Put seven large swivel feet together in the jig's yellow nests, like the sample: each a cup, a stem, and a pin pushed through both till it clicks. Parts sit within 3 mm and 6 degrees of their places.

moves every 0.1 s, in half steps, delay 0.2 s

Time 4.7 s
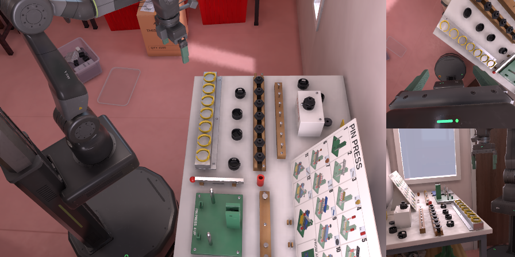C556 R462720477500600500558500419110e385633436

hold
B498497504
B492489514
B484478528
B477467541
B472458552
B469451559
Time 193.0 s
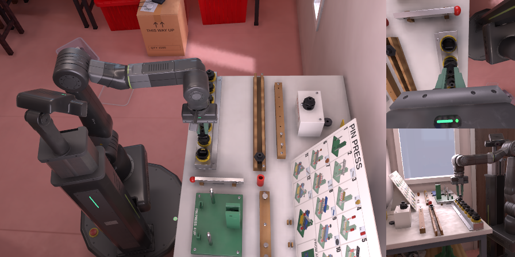C556 R480767427500600500400500509017e390693440

hold
R498512502500502500500
R498526502
R498528500
R500522500
R498512500
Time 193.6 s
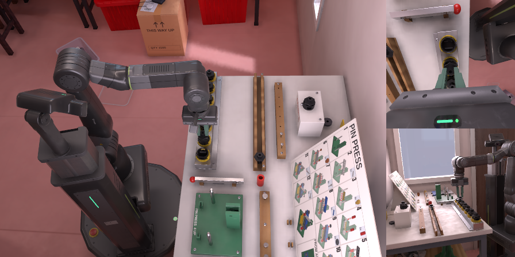C556 R480771426500600500400500510017e391694440

hold
hold
R498500500500500500510
hold
hold
hold
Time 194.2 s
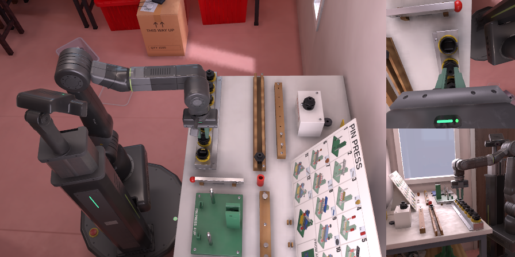C556 R480773426500600500400500509017e391694440

hold
hold
R498496502
R500482502
R508468502502502498496
R536470503512506498500
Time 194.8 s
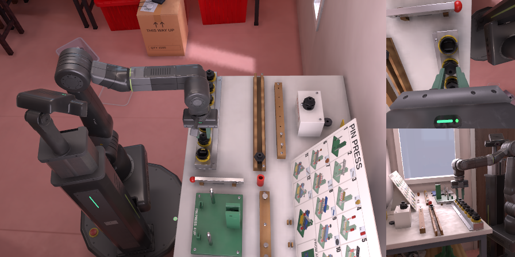C556 R481771426500600500400500510027e391694440

R568480502522512497500
R594494503532518495500
R610500504536520493500
R616504504538522491500
R618506504538522489500
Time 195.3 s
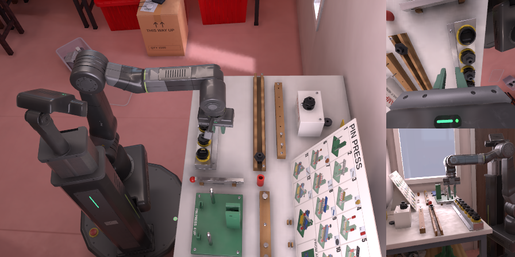C556 R503768427505597525403499523023e408697438

R618506504537522485500
R618506506537522483500
R616506504537522483500
R612508504535522483500
R596510505529518483500
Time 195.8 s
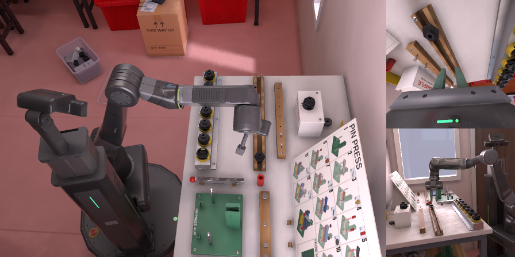C556 R532769428522583551409500541023e431707430

R574512505522514485500
R542516503514510492500
R518520503
R504512502502502498500
hold
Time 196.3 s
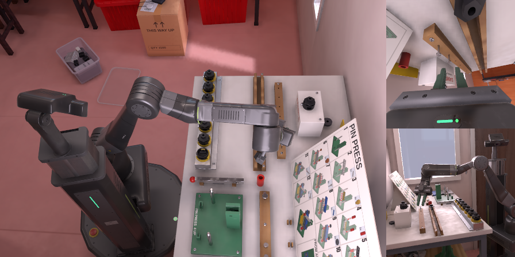C556 R549774429535571561414499550023e442714425

hold
hold
R496510502
R494518502
R496516502500500498500
R498506500500500498478
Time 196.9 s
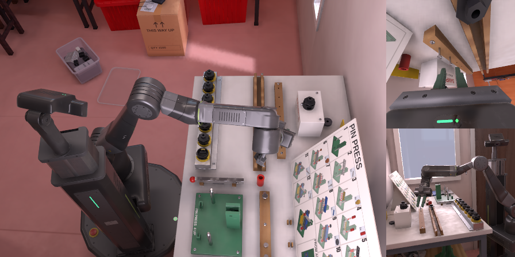C556 R549776429535571561414499550023e442714425

hold
hold
hold
hold
hold
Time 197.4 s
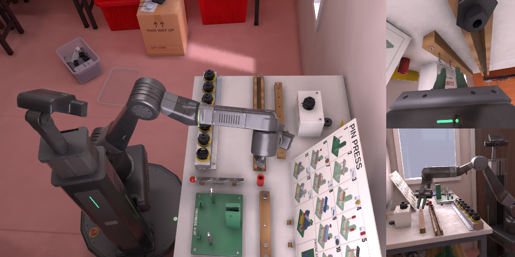C556 R549778429536570561414500550015e442714425

R498494502
R498478502
R496460502498500500500
R492454502496496502500
R484458503494490504500
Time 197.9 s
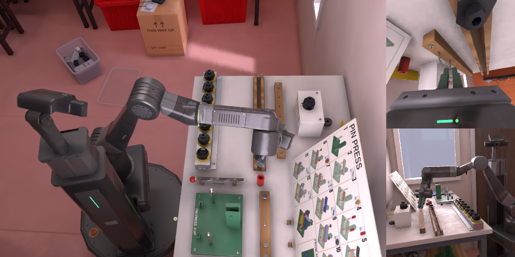C556 R549775429536571561414500550009e441714426

R470470501488482506500
R454480502480472509500
R436488502470460511500
R424494503462452511500
R418496503460448509500
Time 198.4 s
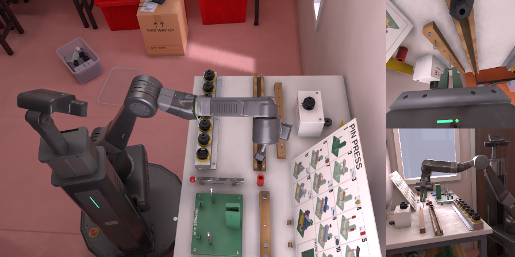C556 R541767429522579557406501535009e440713428

R418496503458448505500
R418498501458448501500
R416498501458446497500
R416498501458446493500
R416496503460448491500
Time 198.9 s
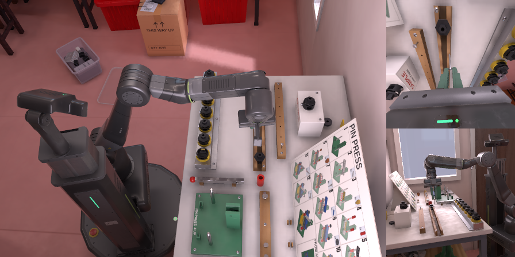C556 R518766429497597524401501483009e429705437

R418496503462448487500
R418496501461448481500
R418496501465448477500
R418496501467448475500
R418498501471450473500
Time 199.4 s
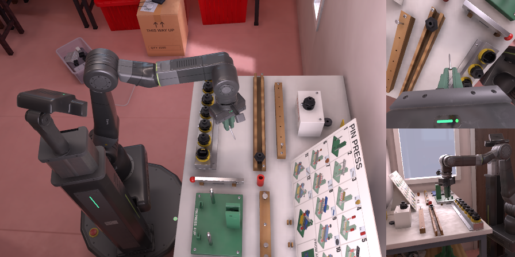C556 R498765429507599492418501443009e399695442

R418496503473450469500
R418496501477450467500
R418498501481448465500
R420500501485450465500
R422506501487452464500
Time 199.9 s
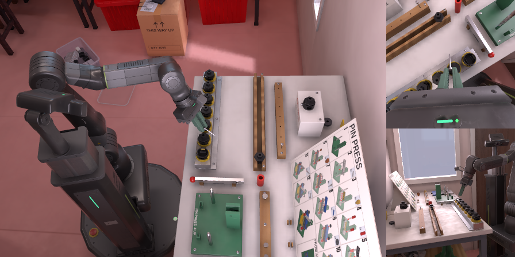C556 R477765428542588479454501411009e358695435

R436520502491460470500
R452536502495470478500
R476556501498484488500
R494564500500494496500
R508552500
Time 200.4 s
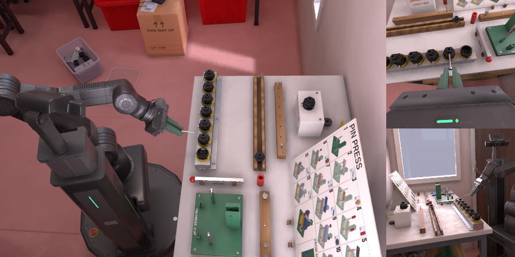C556 R460770428570572493490500401009e331704430

R512532500
R508514502500500500500
hold
R500500500
hold
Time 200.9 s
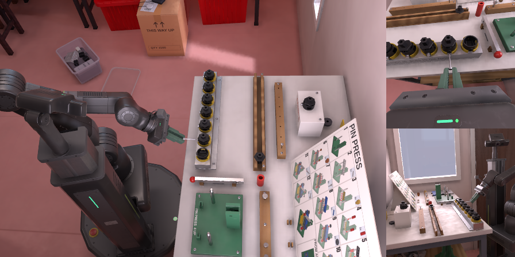C556 R461780428570571494491500400009e337702432

hold
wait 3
R502500500
hold
hold
hold
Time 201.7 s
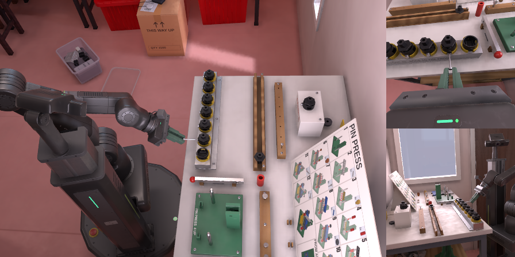C556 R462780428570571494491500400009e337701433

R502502502
R506502502498500498500
R510502502
R514500500
R518500499
R516500499
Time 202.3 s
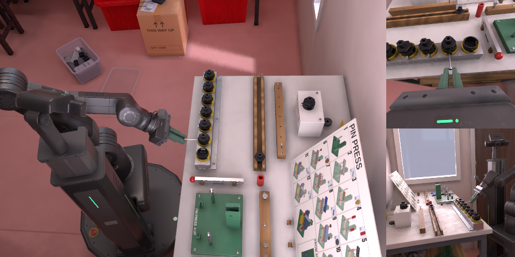C556 R464781428571570493491500400009e340700433

R510500500
hold
hold
hold
R512498500
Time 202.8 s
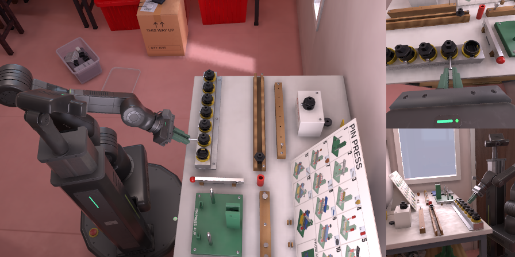C556 R466781428571570493491500400009e343699434

R526498497
R532500497
R530500497500500500510
R522498499500500498507
hold
hold
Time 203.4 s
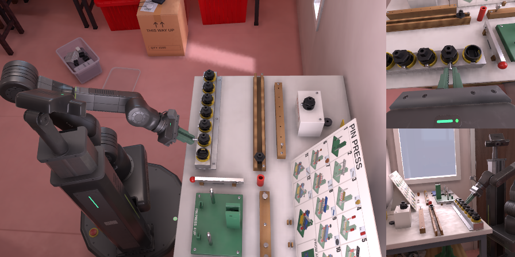C556 R471781427570571493491500400009e349697436

R500500500
R488500500
R478500503
R480498503
R490498502
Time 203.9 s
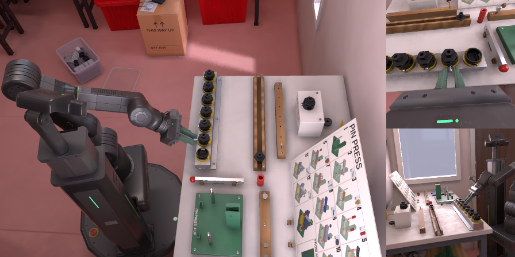C556 R471781427571570493491500400016e348697436

hold
hold
R500500502500500500484
hold
hold
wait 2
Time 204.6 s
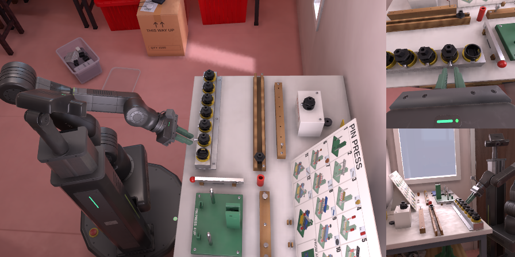C556 R469780428571570493491500400006e346698435

hold
R500500500
R508500500
R516500499
R518500499
R520498499
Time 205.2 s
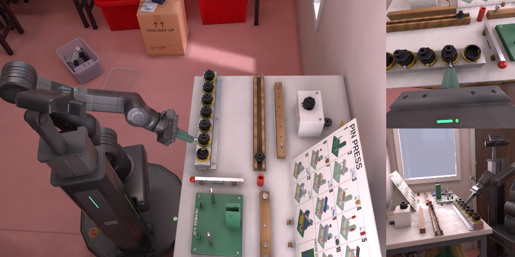C556 R470781427570571493491500400000e348697436

R518498499
R516500499
R512500500
hold
hold
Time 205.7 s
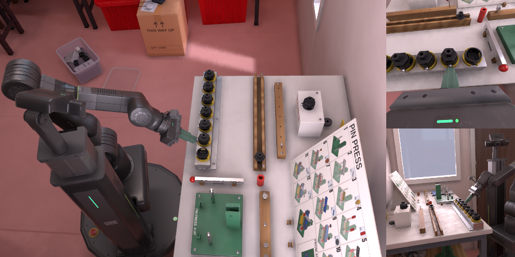C556 R472781427570571493491500400000e350697436

hold
R508500502
R504500502500500498515
R502500500
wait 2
R502500502
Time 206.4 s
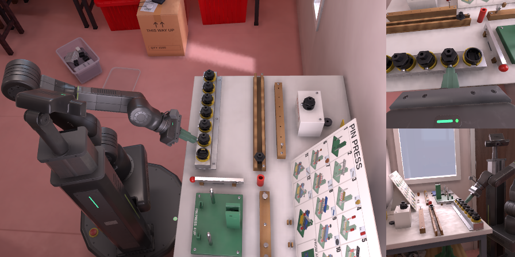C556 R472780427570571493491500400010e350697436

hold
R502500502
R502500500
R500500500500500500485
hold
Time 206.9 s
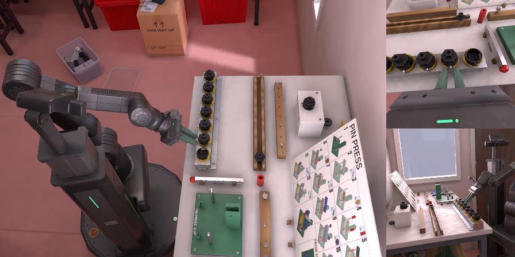C556 R473781427571570493491500400015e351696436

hold
hold
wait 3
R496500502
R494500502
hold
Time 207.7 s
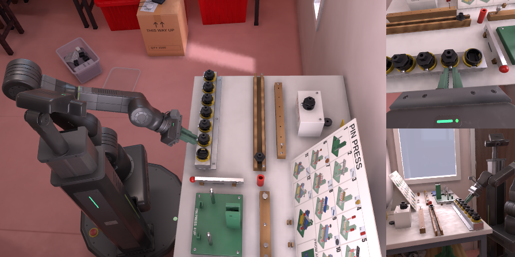C556 R473781427571570493491500400009e350697436

hold
hold
R496500500500500502510
R496500500500500502507
hold
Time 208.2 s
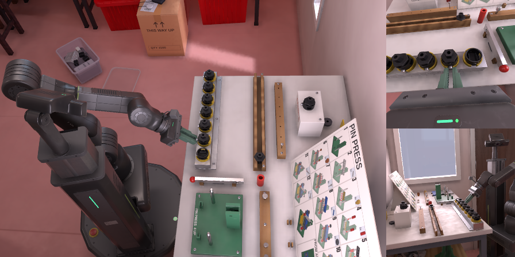C556 R473781427571571493491500400009e350697436

R496500500500500500500
R498498500
hold
R494494502
R480484505
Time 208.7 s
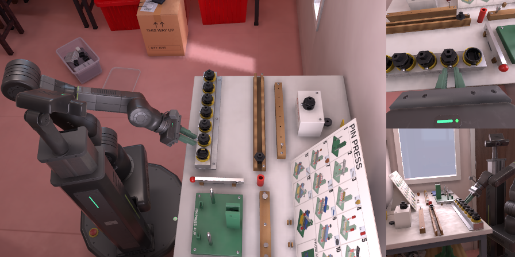C556 R472780427571571493491500400016e350697436

R478462505
R488438502
R512434496500500506515
R536446489501500516500
R565470480503500526500
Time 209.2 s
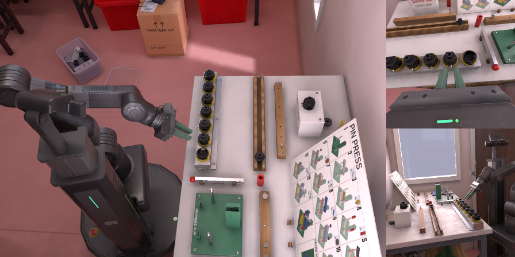C556 R470769427570571494491500400016e342699435

R589494471503500534500
R603512466503500538500
R607520464503500540500
R605522464503500540500
R605522464503500540500
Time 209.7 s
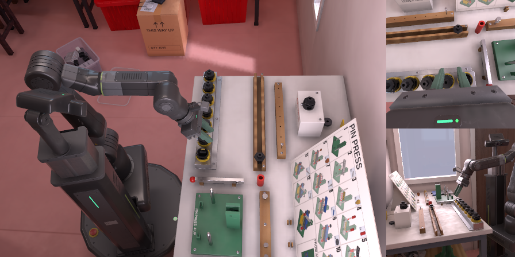C556 R493767420544590496491500400031e379693440

R603520464503500540500
R603520464503500538500
R591520471503502534500
R571522476503502528500
R545522484503500518500
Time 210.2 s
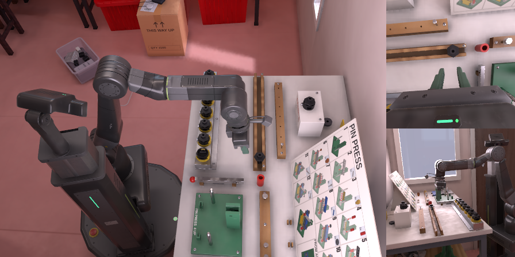C556 R521774410509600499491500400031e427704435

R522522493
R506514500500500502500
hold
hold
hold
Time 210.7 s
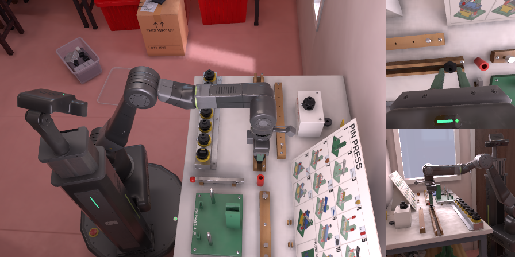C556 R528779408499600501491500400031e439711434

hold
hold
hold
R496498502
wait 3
R498510502
R498518502498500498500
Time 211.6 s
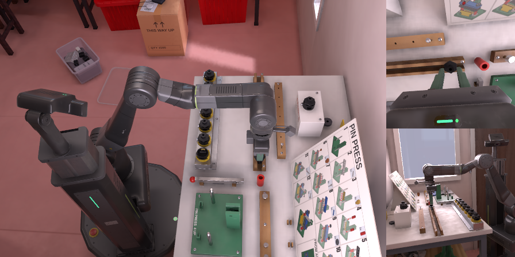C556 R527778408500600500491500400031e438711434

R498516502
R498506502500500500469
hold
hold
hold
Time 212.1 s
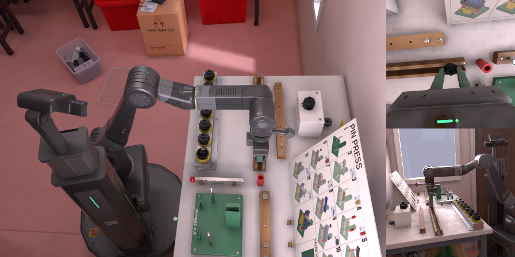C556 R527782408500600500491500400017e439711434

R498494502
R498478502
R496460502500502500500
R488454502500508500500
R478458503500518500500
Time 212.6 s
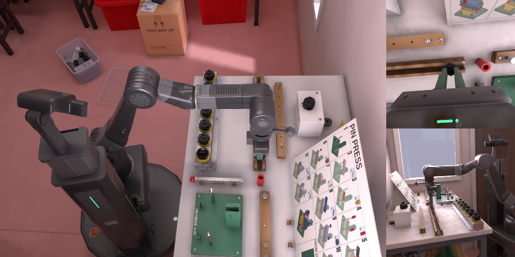C556 R527777408500600500490500400017e438711434

R460464503500536500500
R442472506500552500500
R428476506500562500500
R424480507500568500500
R422482507500572500500
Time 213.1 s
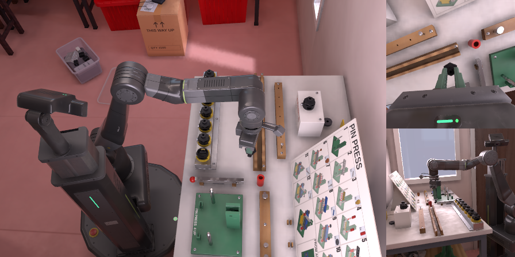C556 R513768409500600500449500414017e426704435

R420482509500572500500
R420480509500572502500
R420480507500572502500
R422482507500572500500
R424484507500570500500
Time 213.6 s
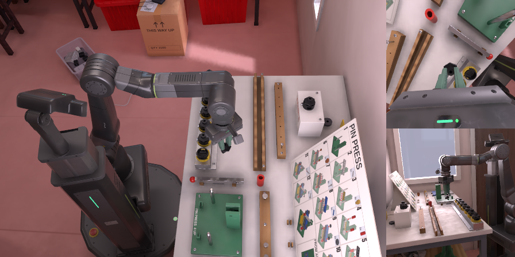C556 R492764411500600500406500465017e406696437

R432496506500562502500
R444510506500550502500
R466520505500530500500
R484522503500512500500
R496516500
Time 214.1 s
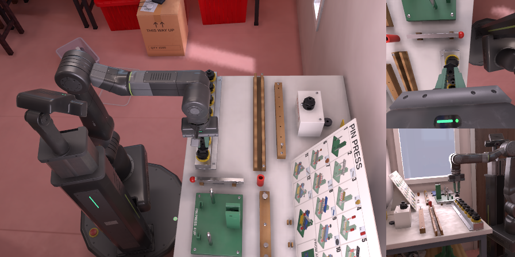C556 R479765412500600500400500508017e391694438

hold
R498500502
hold
R498500502
R500512502
R500524502
R498526502500502498500
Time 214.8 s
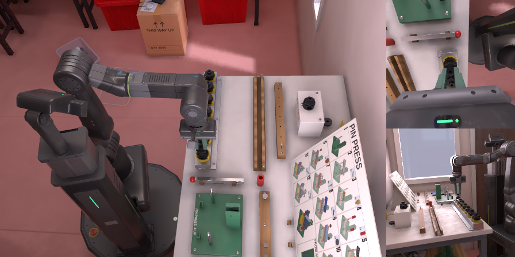C556 R479768412500600500400500509017e392694438

R498522500
hold
R498502502
hold
hold
